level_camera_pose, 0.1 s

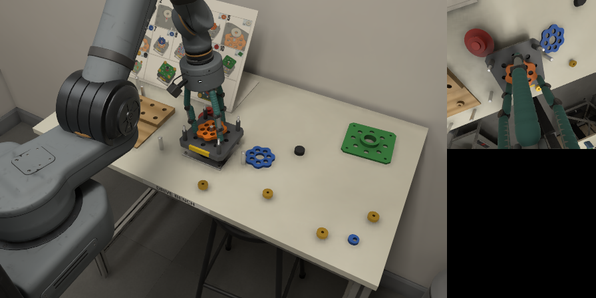R -27 701 821, 13 99 -7, 99 -13 -6, 75. Base. Camera 781, 0 69 73, 100 0 0
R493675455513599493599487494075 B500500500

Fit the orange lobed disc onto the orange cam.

R493676455513599493599487494069
